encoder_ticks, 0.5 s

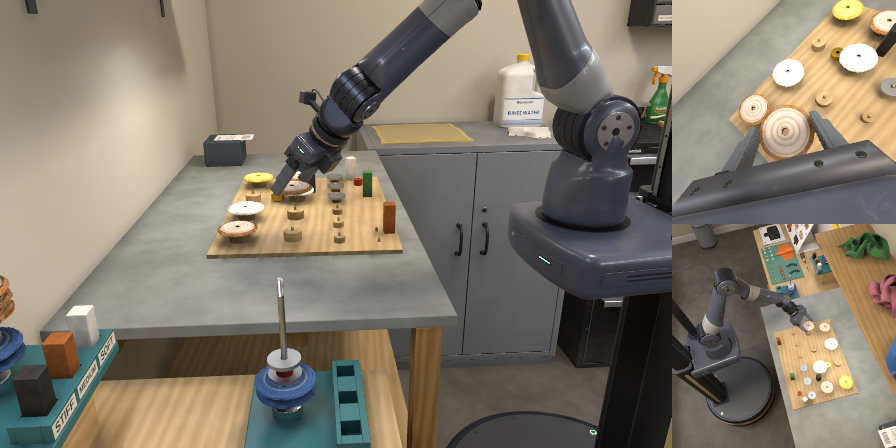R joints 1 36 94 -59 30 -92, 594 -108 1020, 48 -44 -76, -67 -74 1, 73. Torso joints 566. Base. Camera 653 862 1302, -14 -92 -36, -99 15 -2
2064,2462,3122,1376,2388,1004,73,566,0,0,2048

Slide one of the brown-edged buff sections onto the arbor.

1915,2447,3106,1427,2404,947,63,566,0,0,2048
